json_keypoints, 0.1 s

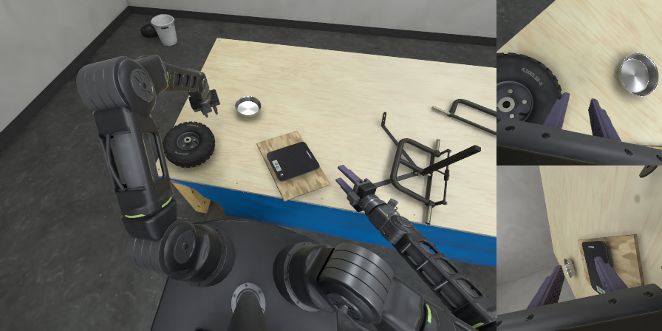R 435 -291 159, 83 39 -41, -35 -21 -91, 56. L 647 294 180, 37 4 -93, 44 -89 13, 36. Camera 36 11 846, 48 8 -87, 17 -98 0
{"right": {"points": [335.5, -338.1, 207.5, 447.8, -283.1, 193.4, 421.3, -299.1, 124.1]}, "left": {"points": [602.9, 288.6, 290.9, 659.5, 269.0, 183.3, 634.9, 318.9, 175.9]}}

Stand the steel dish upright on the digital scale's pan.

{"right": {"points": [334.5, -341.9, 208.8, 453.8, -282.7, 213.9, 414.1, -306.9, 107.8]}, "left": {"points": [632.6, 259.5, 266.4, 700.1, 245.8, 164.2, 671.6, 293.1, 154.4]}}
